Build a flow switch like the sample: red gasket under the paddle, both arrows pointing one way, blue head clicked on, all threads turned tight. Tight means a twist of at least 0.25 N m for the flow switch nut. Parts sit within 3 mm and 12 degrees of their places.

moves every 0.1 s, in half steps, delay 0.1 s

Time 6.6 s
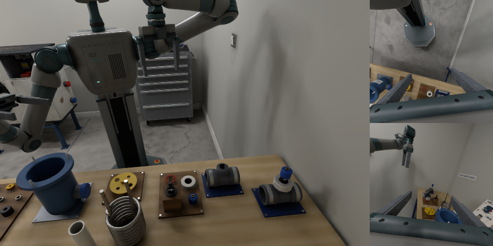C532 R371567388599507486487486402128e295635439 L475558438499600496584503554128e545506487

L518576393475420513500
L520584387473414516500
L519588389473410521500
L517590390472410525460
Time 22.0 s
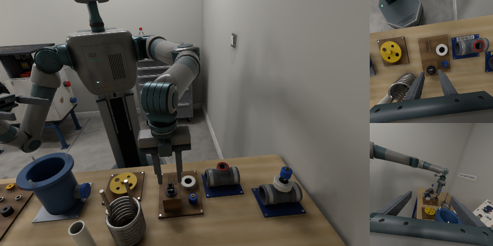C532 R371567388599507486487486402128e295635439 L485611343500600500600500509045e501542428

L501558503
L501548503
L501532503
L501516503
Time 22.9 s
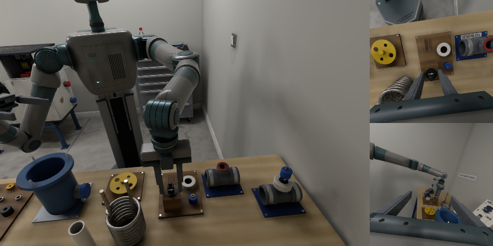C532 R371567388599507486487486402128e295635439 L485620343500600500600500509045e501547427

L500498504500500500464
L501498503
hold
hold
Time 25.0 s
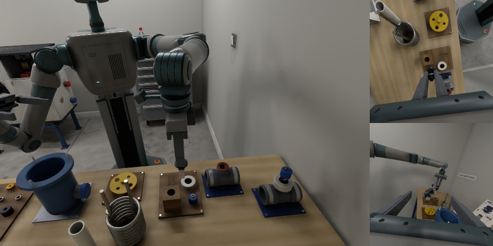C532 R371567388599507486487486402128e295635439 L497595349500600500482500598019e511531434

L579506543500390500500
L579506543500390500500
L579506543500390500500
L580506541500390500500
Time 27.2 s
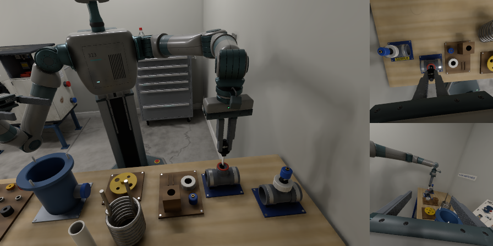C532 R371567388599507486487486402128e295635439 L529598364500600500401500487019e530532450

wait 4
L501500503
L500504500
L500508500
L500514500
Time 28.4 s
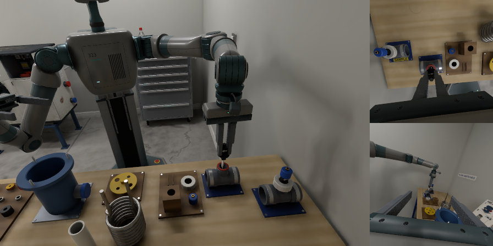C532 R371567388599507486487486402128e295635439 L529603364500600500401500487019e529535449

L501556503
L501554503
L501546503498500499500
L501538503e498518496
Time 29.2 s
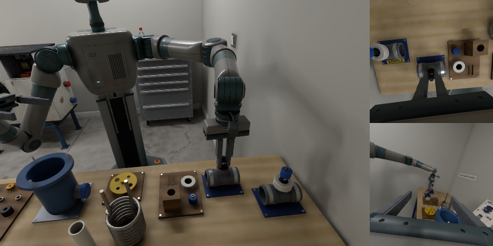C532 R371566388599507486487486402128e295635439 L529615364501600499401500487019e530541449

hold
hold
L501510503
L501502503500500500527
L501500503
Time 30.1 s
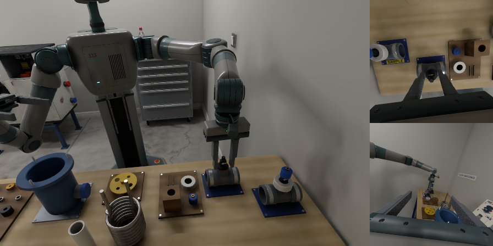C532 R371567388599507486487486402128e295635439 L529616364501600500401501487046e530541449

L499480502500482500500
L499466502500462500500
L499450502500444500500
L495442504500424500500
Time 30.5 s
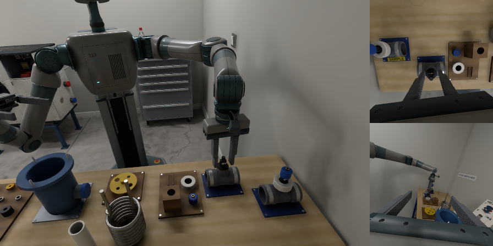C532 R371567388599507486487487402128e295635439 L529611364501600500404501471046e530538449

L489444502500410500500
L476462504500402500500
L464484501499400502500
L452510501499398502500
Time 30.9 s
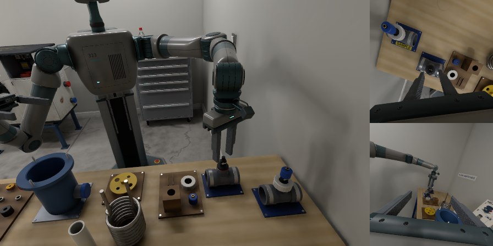C532 R371566388599507486487486402128e295635439 L526605364501600500425501433046e529534449

L443532500500398500522
L435546501500396500500
L432554502500396500500
L431556501499396502500e484518480
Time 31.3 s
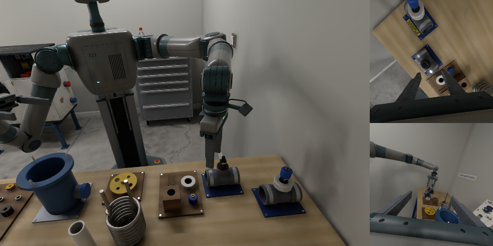C532 R371567388599507486487486402128e295635439 L518610363501600500472500404068e528536448

L431556501499396502500
L432554502499400502500
L437548503500404500500
L444542502500416500500
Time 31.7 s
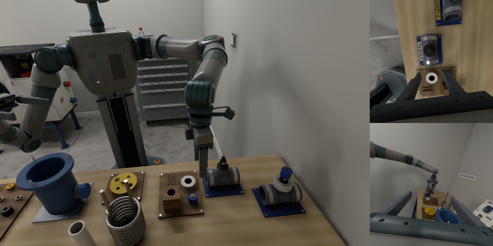C532 R371567388599507486487486402128e295635439 L507619363500600500527500404068e526539445

L454532502500428500500
L466524502499448502500
L479514503499464502500
L487510501
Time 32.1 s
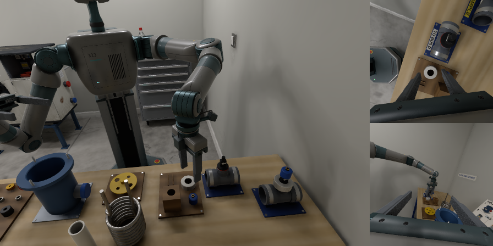C532 R371567388599507486487486402128e295635439 L500624363501600500561500421068e524540443

L492508502
L496506502
L499504502500498500500
hold
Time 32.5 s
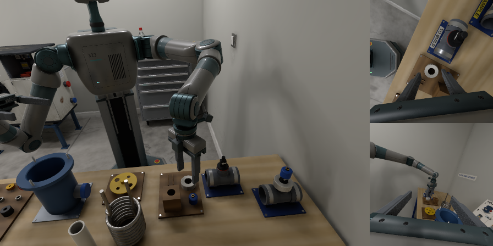C532 R371567388599507486487486402128e295635439 L498626363500600500565500424068e523541443

hold
hold
L501500503
L501504503
L501510503
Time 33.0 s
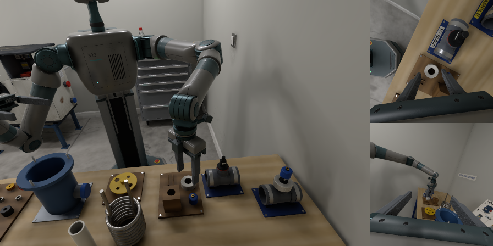C532 R371567388599507486487486402128e295635439 L498626363500600500566500425068e523541443

L501516503
L501524503
L501532503
L501540503
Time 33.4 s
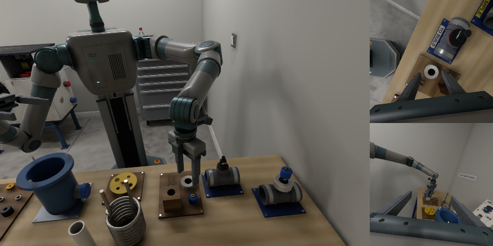C532 R371567388599507486487486402128e295635439 L498629363500600500566500425068e523543443

L502542501
L502534501
L502522501
hold
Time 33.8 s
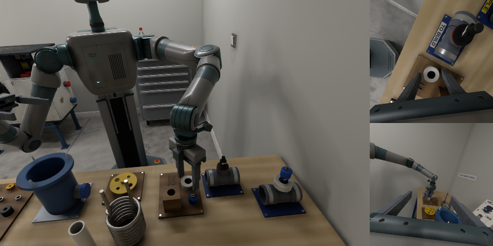C532 R371567388599507486487487402128e295635439 L499635363500600500566500425068e522547442

hold
hold
L501498503500500500481
hold
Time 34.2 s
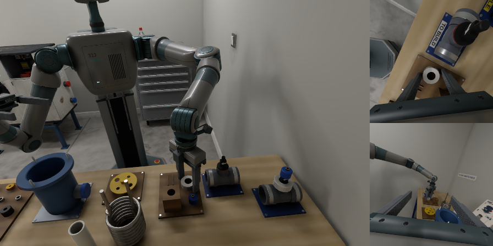C532 R371567388599507486487486402128e295635439 L499636363500600500566500425067e522547442

hold
hold
L501498503500500500496
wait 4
L502498504
hold
hold
L501488503
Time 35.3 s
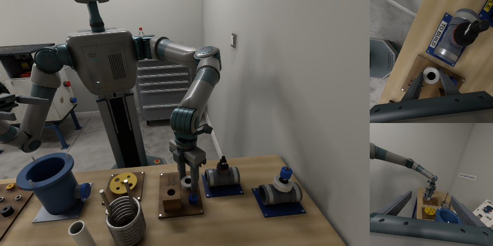C532 R371567388599507486487486402128e295635439 L499636363500600500566500425052e522547442

L501476503
L501450503
L502426504
L512404503500496500500
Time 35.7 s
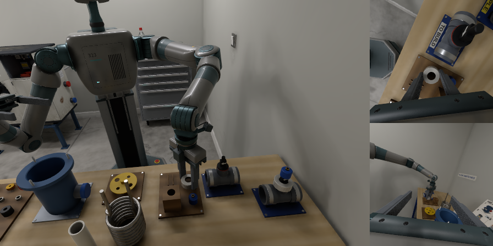C532 R371567388599507486487487402128e295635439 L499632363500600500566500425052e523544443

L527392503500490500500
L549388505502480501500
L572388506502470501500
L593394507500462500500
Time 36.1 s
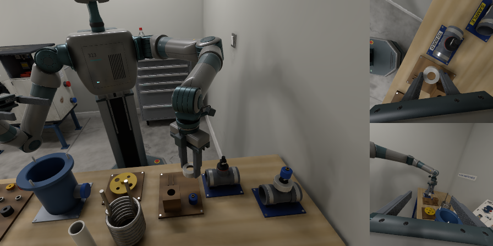C532 R371567388599507486487486402128e295635439 L505614363500600500572500430052e525535445

L599406508500458500500
L595428508500460500500
L585450509500464500500
L567476507500472500500
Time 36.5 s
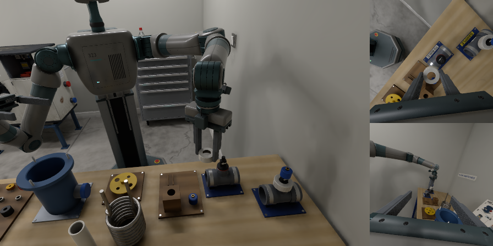C532 R371567388599507486487486402128e295635439 L518602364499600500584501446052e528530449

L553494505499480497500
L539506506499486497500
L530508505499490497500
L521506504500492500500
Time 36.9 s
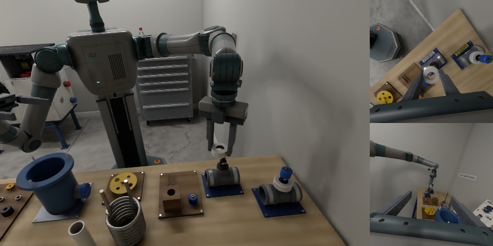C532 R371567388599507486487486402128e295635439 L527601364500600500590500456052e529530450

L514504504
L508504503
L502506501
hold
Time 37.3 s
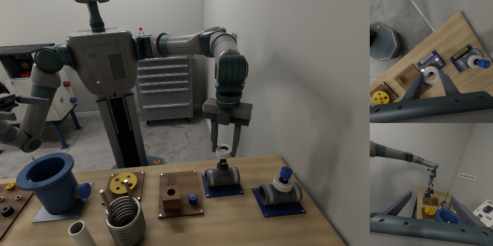C532 R371567388599507486487486402128e295635439 L529602364500600501591500458052e529531450

L499504502
hold
hold
hold
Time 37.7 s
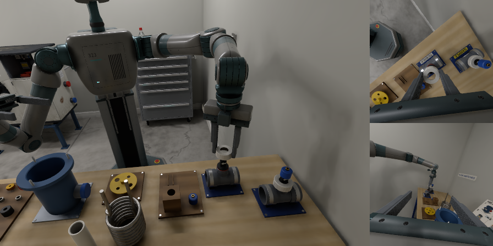C532 R371567388599507486487486402128e295635439 L529603364500600500591500458052e529531449

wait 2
L501500503
L500502504
L500506504
L500512504
L500518504
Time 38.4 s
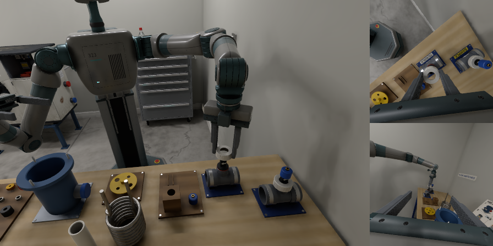C532 R371567388599507486487486402128e295635439 L529603364500600500591500458052e529532450

L500528504
L500534504498498499500
L501538503
L499540502
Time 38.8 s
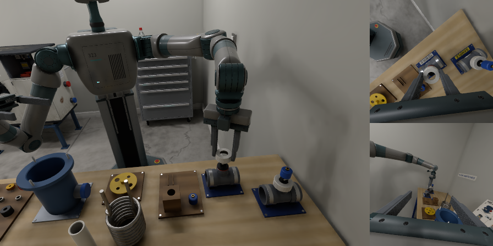C532 R371567388599507486487486402128e295635439 L529608364500600500591500459052e530534450

L499538502
L499534502
L501530503
L501526503
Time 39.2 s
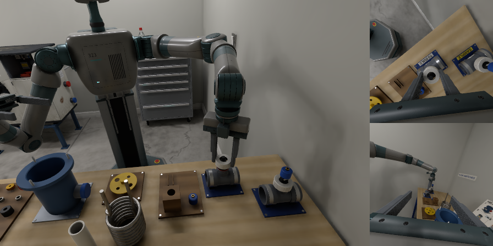C532 R371567388599507486487486402128e295635439 L529614364500600500591500459052e530537450

L501520503e494508494
L501512503
hold
hold
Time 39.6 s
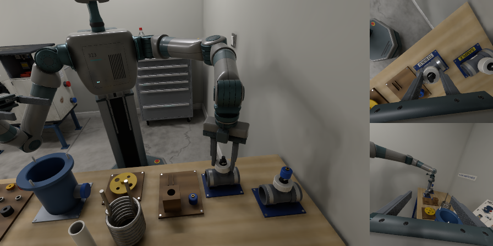C532 R371566388599507486487486402128e295635439 L529617365500600500591500459052e530538449

hold
hold
L501502503500526500500
L501502503500554500500
L501502503500592500500
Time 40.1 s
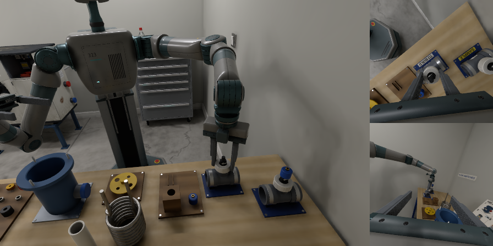C532 R371567388599507486487486402128e295635439 L529617365500600500589500454052e530538449

L501502503500622500500
L499502502500642500500
L499502502500650500500
L499502502500654500500
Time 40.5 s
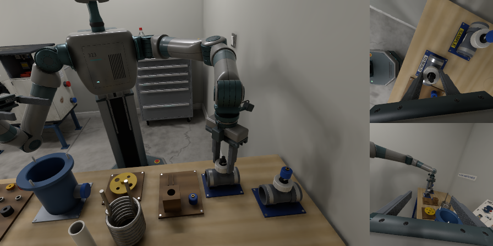C532 R371567388599507486487486402128e295635439 L529617364500600500544500410052e530539449

L499502502500656500500
L498502503500656500500
L500502504500656500500
L500502504500656500500
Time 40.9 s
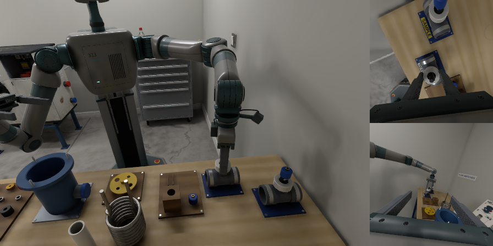C532 R371567388599507486487486402128e295635439 L529618364500600500464500407052e530541450

L500500504500656500500
L500500504500656500500
L500500504500656500500
L500500504500654500500
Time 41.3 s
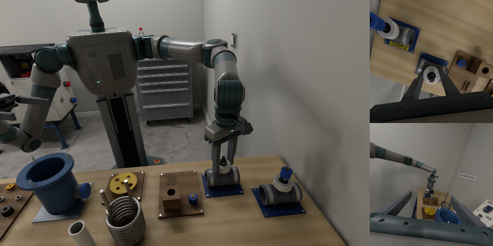C532 R371567388599507486487486402128e295635439 L529618364500600500406500465052e530542450

L501500506500654500500e494500494
Re502500497 L501500506500654500500
L501500506500654500500
L501500506500654500500
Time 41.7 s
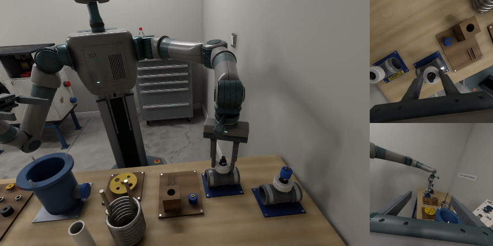C532 R371566388599507486487487402128e295635439 L529618364500600500417500555052e530542450

L501500506500654500500
L501500506500654500500
L504500505500654500500
L504500505498654499500
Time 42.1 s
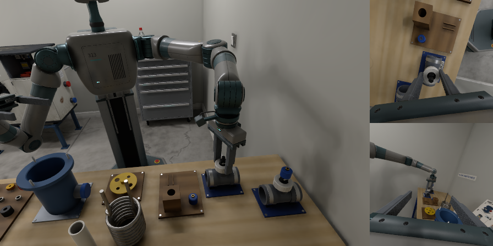C532 R371567388599507486487486402128e295635439 L528618364500600500485500599052e530542450

L504500505498654499500
L504500505498654499500
L503500502498654499500
L503500502498654499500
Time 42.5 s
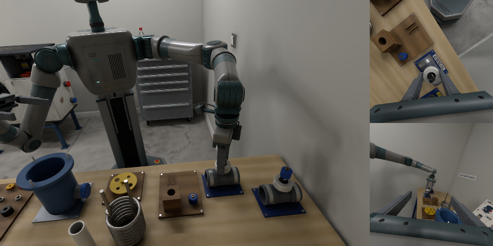C532 R371567388599507486487487402128e295635439 L528618364500600500555500583052e530543450

L503500502498642499500
L503500502500622500500
L503500502500586500500
hold
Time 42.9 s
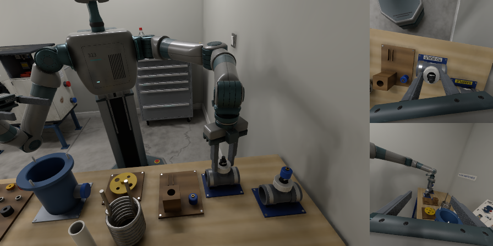C532 R371567388599507486487486402128e295635439 L529618365500600500597500524052e530544450

hold
hold
hold
hold
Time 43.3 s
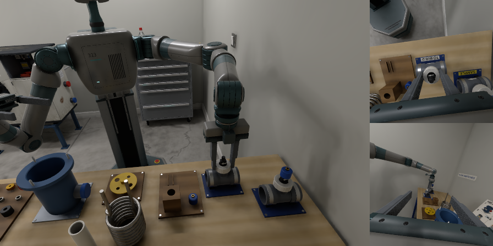C532 R371567388599507486487486402128e295635439 L529618365500600500600500509052e530544450

L502500501500482500510
L502500501500460500500
L501500503500420500500
L500498504500386500500
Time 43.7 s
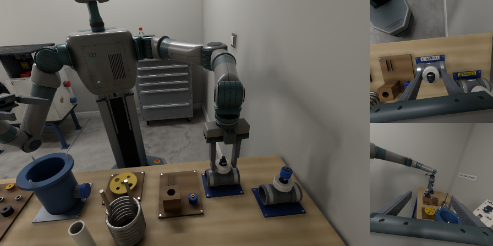C532 R371567388599507486487487402128e295635439 L529618364500600501598500521062e530544449

L500496504498362499500
L498496503498350499500
L499498502498346499500e495496497
L499498502499344502500
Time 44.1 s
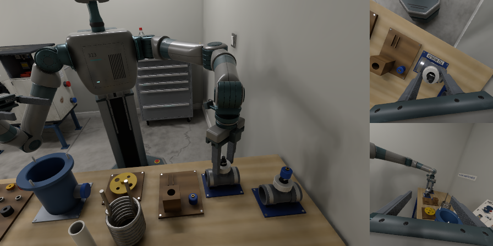C532 R371566388599507486487486402128e295635439 L529618365501600500560499580062e530544450

L499498502499344502500
L499496502499346502500
L501498503500346500500
L501498503500346500500
